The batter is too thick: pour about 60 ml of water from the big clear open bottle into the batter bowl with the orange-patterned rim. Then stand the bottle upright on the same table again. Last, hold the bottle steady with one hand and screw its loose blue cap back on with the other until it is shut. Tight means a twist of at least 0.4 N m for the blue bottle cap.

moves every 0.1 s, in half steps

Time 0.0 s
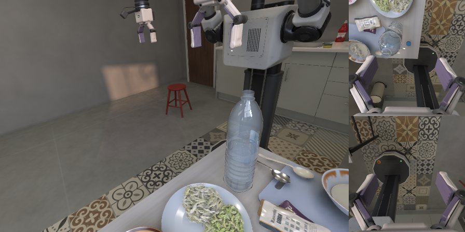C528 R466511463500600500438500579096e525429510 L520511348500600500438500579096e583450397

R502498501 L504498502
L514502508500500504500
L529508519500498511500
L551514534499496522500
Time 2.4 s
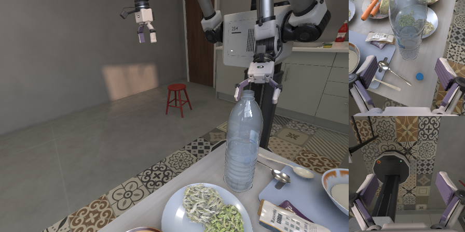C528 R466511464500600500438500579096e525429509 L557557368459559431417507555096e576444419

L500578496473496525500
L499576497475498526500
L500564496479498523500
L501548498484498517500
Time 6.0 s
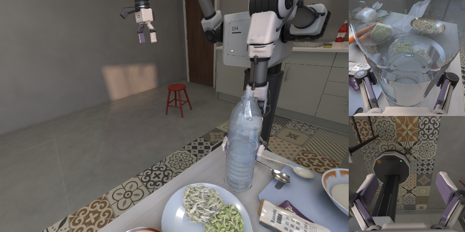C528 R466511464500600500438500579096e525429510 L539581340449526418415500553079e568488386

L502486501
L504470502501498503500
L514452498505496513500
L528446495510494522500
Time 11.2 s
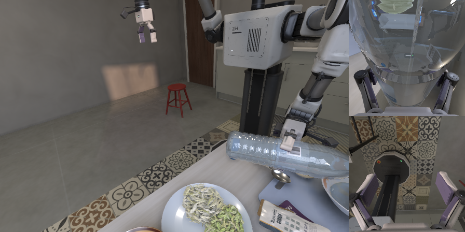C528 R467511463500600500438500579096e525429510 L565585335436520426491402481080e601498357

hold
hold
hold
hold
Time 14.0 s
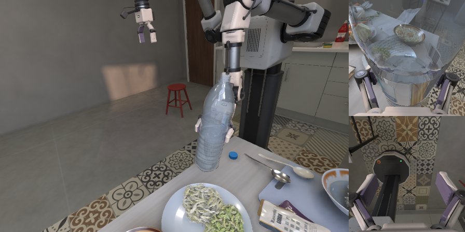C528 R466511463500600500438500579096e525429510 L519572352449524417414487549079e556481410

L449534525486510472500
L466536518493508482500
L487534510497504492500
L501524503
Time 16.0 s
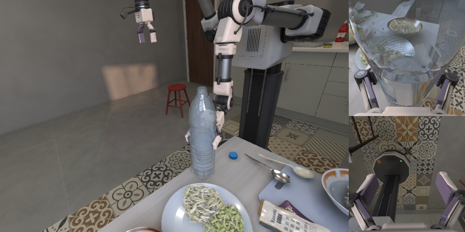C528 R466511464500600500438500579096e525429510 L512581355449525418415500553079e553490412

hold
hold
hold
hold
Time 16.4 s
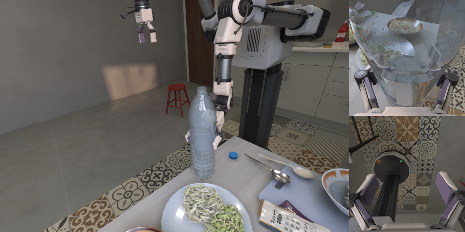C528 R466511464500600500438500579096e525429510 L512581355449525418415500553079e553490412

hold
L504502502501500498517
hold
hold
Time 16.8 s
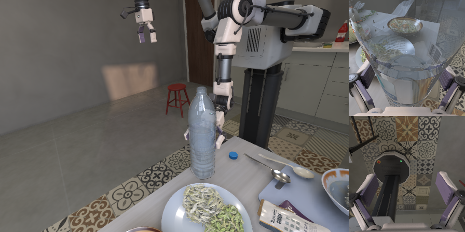C528 R466511464500600500438500579096e525429510 L513581355449525418415500553096e553491412

hold
R503500499 L505500502
R505506494495496502500 L517498516500504500500
R507512484488490503500 L533496534496508498500
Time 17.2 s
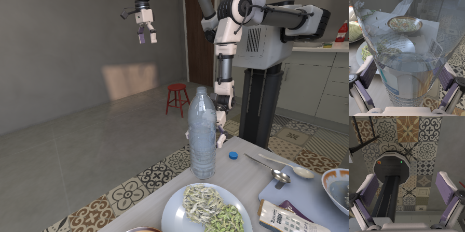C528 R466512462500600498437502577096e525429510 L515581357448525419416501554096e553490413

R511520474481486503500 L552494550495514496500
R512526468475482502500 L570494555496516494495
R515532463471478502500 L573500548507512485500
R514534458470476504500 L568504535517508477491
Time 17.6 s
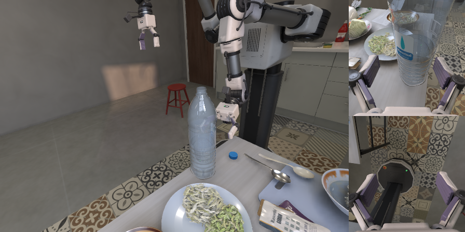C528 R468517456499599483428511569096e525429510 L526581366442529424421505561091e552487416

R514536458470476504500 L556508523526504472500
R514536458468476503500 L546510514528502471496
R516536459468478503500 L537510510528500471500
R516534459468478503500 L533510510530498472496
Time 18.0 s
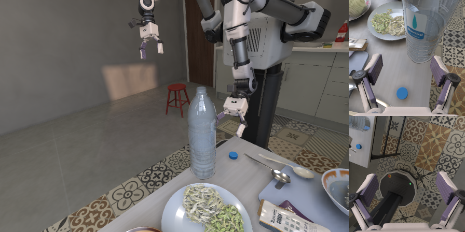C528 R471526446501592461416523550096e522431509 L537583370450555433424510564080e556477416

R516534459468476503500 L531512509530498472500
R514536458467476505500 L526514510530500472496
R515536456467478505500 L523516508532502473500
R516536455468478503500 L521516507533502475497
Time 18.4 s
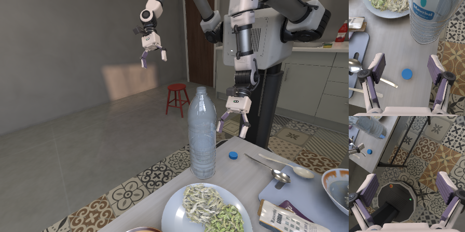C528 R474533437507581442409529530096e517435506 L542586372463577447426511567072e560468414

R519536454468476503500 L521516507533502475500
R521536453468476503500 L520518509534502478496
R522538451468476503500 L516520507536502479500
R523538449468478503500 L516522507536502479496
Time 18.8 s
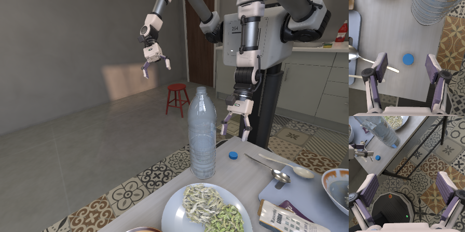C528 R477541427516568429405530508096e510443499 L545591373476592468429506570064e566464405

R524538447467478505500 L516524507536500479500
R524538445465476504500 L516524509535500481497
R527540444466476502500 L513524510533498480500
R528540442468476503500 L514522508529498480500
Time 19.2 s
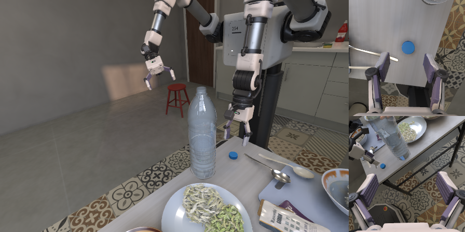C528 R482550415527552419405527486096e505455490 L548596374491599491429500570060e570466396

R529540441468476503500 L512516508522498481500
R530540439468476503500 L511512505515498485500
R532542438468478503500
R532542438468478503500 L503500503503500497497
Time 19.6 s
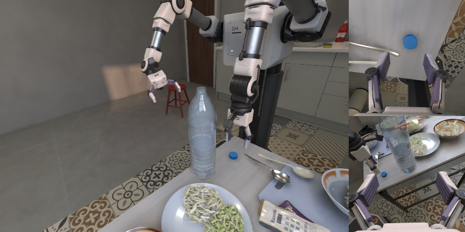C528 R488559402540535415408519465096e502472479 L550598375500600500428500569060e571470392

R532544438468476503500 L501498503
R530542439466478502500
R531540441468480503500
R529538445471480502500
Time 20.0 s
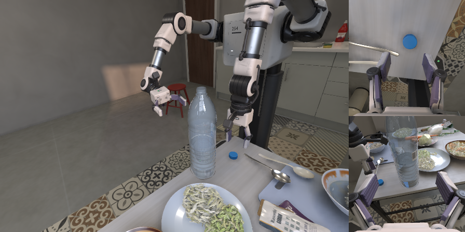C528 R493567389553519417415507447096e501494471 L550598375500600500428500570057e571470392

R525530454477484503500
R518522469482488501500
R511510485
hold
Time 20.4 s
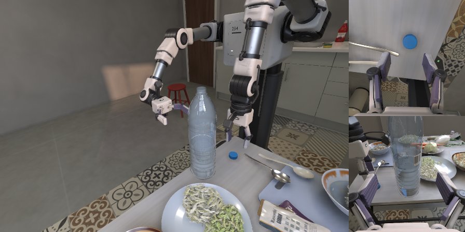C528 R496572383559511420420501441096e502510468 L550598375500600500428500570057e571470392

hold
hold
R502498501
hold
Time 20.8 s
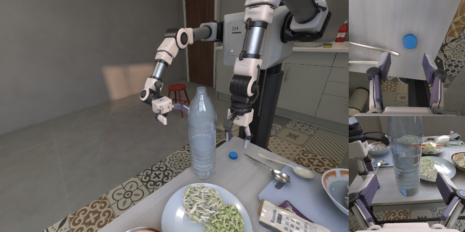C528 R496572383559511420419501441096e502510468 L550598375500600500428500570057e571470392

hold
L501496503
hold
hold
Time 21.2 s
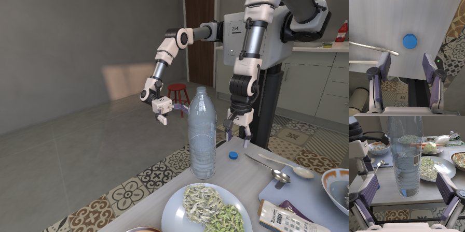C528 R496572383559511420419501441096e502510468 L550598375500600500428500570057e571469393

L501498503
hold
hold
L497514503
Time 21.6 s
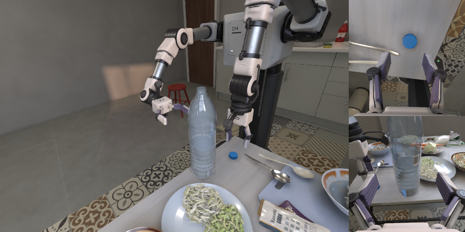C528 R496572383559511420419501441096e502510468 L550598375500600500428500570057e571469393

L492534503
L490550502
L488556501
L493546501
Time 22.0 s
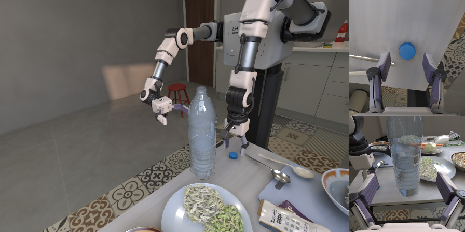C528 R496572383559511420419501441096e502510468 L547609375501600500428500570057e567478391

L497532501
L501520503
L501514503
hold
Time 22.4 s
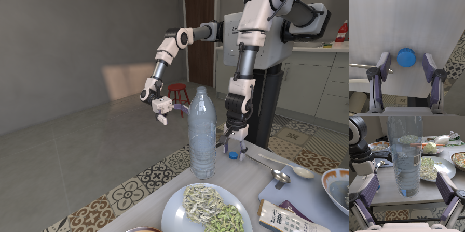C528 R496572383559511420419501441096e502510468 L547613375500600500428500570057e566483390

hold
hold
L501498503500500500460
L501498503500500500460
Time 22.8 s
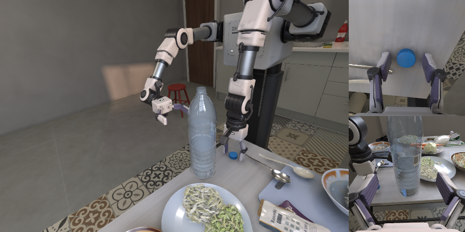C528 R496572383559511420419501441096e502510468 L547613375500600500428500570049e566484390

L501498503500500500460
L501498503499500502461
hold
L502498501
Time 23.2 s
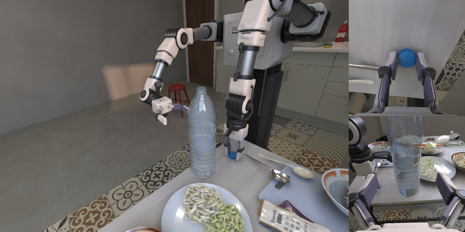C528 R496572383559511420419501441096e502510468 L547613375500600500428500569031e566483390

hold
hold
hold
R514500489497500501500 L501482503
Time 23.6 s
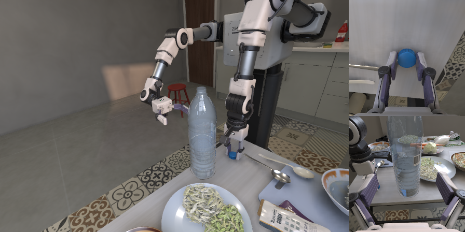C528 R496572382559511420419500441096e502510468 L547613375500600500428500570031e566483390

R527502473 L501464503500498500500
R541504457498500499500 L501442503500494500500
R548504447 L499426502501486498500
R549504443 L499422502501476498500
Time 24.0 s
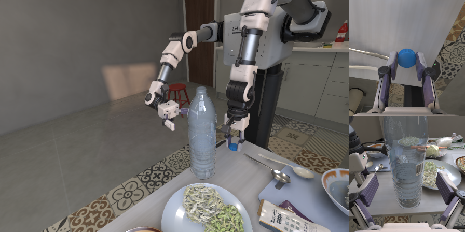C528 R504573372559510420420500440096e507514464 L547601375500600500423500564031e568474393

R549504445498502499500 L497426501500468500500
R543502449 L496430498500464500500
R540502454 L496428498501460498500
R536500459 L496430500501460498500
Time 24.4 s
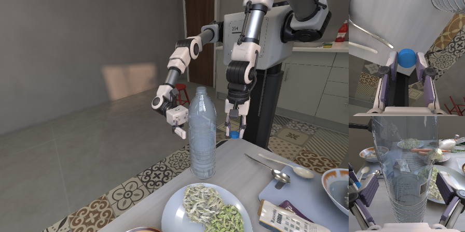C528 R512574361559509420420500441096e513522461 L546586374500600500409500542031e573462397

R532500464 L497430501500462500500
R526498472 L497430501500462500500
R519498482500500500460 L497430501502462501500
R510498491500500500460 L497432501502462501500
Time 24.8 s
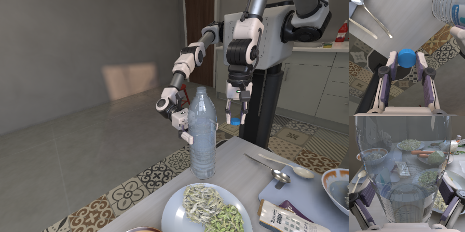C528 R517574355559509420420500440094e518531460 L546572374499600500401499516031e578452401

R504498500498502499460 L496430500500462500500
R502496505498502499460 L496430500501462498500
R503498508500502500490 L496430500501462498500
R504498506500500500490 L497432501500462500500
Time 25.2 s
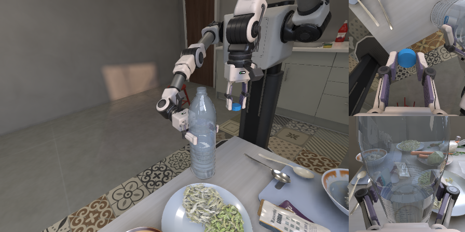C528 R517574355559509420419500441080e519533460 L545558374500600500401500488031e584443406

R504498506500500500490 L497432501500462500500
R504498506500500500490 L496432500500462500500
L495432498500462500500
L495436498500462500500
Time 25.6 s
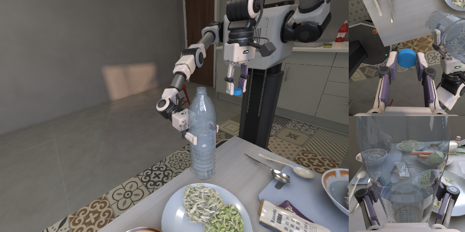C528 R517574355559508420419500441080e519533460 L544544373500600500408499461031e589437410

L491440496500462500500
L487446494500462500500
L484448493500462500500
L480454491500462500500
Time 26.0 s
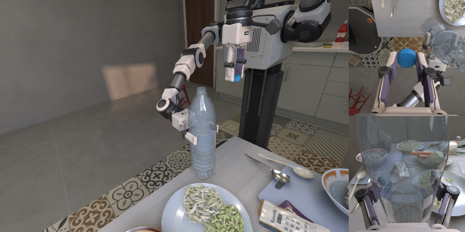C528 R517574355559508420419500441080e519533460 L541533372500600500422499438031e592434413

L474462489500462500500
L470470484500462500500
L464476482500460500500
L459484479500462500500
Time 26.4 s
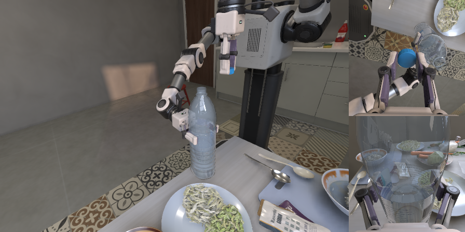C528 R517574355559509420419500441080e519533460 L535527369500600500439500421031e590436412

L453490477500462500500
L448496474499462502500
L445502471499462502500
L447504472499464502500
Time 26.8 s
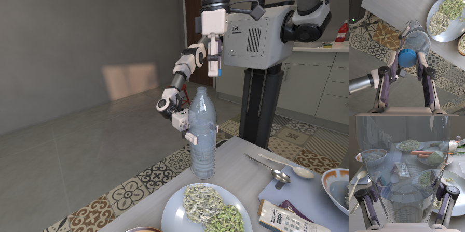C528 R517574355559509420419500441080e519533460 L523527362501600500466500406031e583443407

L452504474499466502500
L461502480499472502500
L471500487499480502500
L484500493499488502500
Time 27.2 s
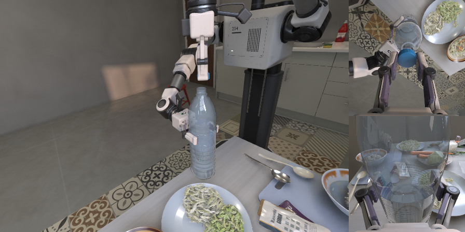C528 R517574354559509420419500441080e519533460 L516527358500600500483500402031e578451403

hold
R504498506
hold
hold
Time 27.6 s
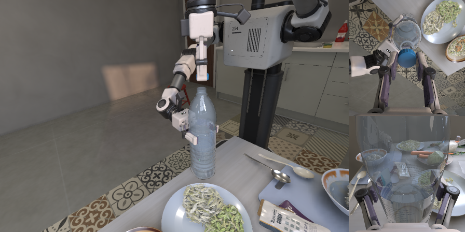C528 R517574354559509420419500441080e519533460 L515527358500600500485500401031e577451403

L498508504
L498518504
L497526503
L497526501
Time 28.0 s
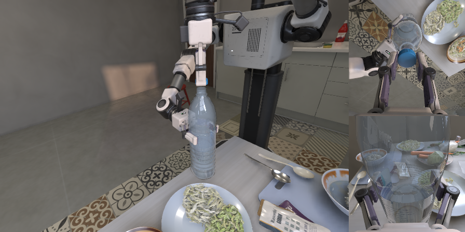C528 R517574354559509420419500441080e519533460 L514531358500600500485500401031e576453402

L499524502
L501522503
L501516503
L501510503
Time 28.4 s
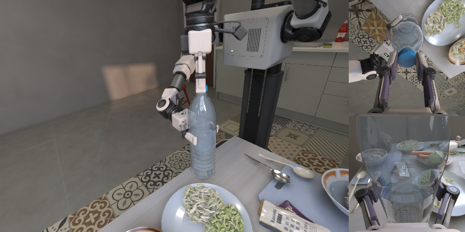C528 R517574354559509420419500441080e519533460 L514535358500600500485500401031e575454402

L501504503
hold
hold
hold
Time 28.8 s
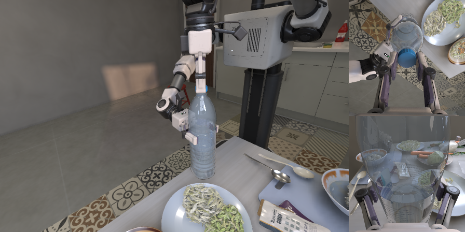C528 R517574355559509420419500441080e519534460 L514535358500600500485500401031e575454402

L501504503500522500500
L501504503500546500500
L501504503500574500500
L502502501500594500500
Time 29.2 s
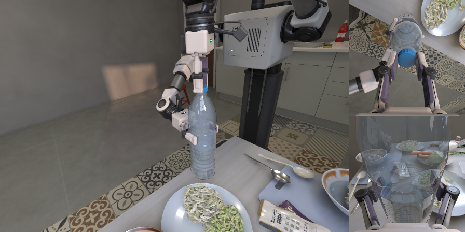C528 R517574355559509420419500441080e519534460 L514536358499600500449499414031e575454402

L502502501501606498500
L500502500499608497500
L499502502498610499500
L501502503500608500500
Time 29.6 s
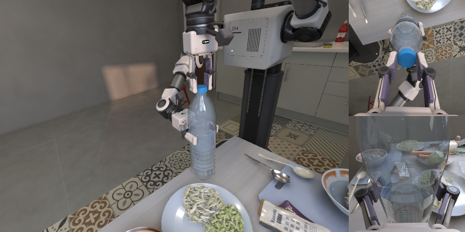C528 R517574354559508420419500441080e519534460 L514536358499600500404499473031e575454402

L502502501500608500500
L502502501498608499500
L500502500498610499500
L499502502496608498500
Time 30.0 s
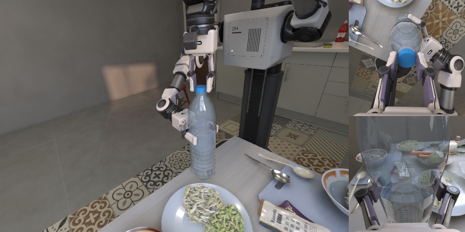C528 R517574354559508420419500441080e519534460 L514536358499600501412499547031e575454402

L500500500496608498500
L499500502498608499500
L500500500498608499500
L499500502497608501500
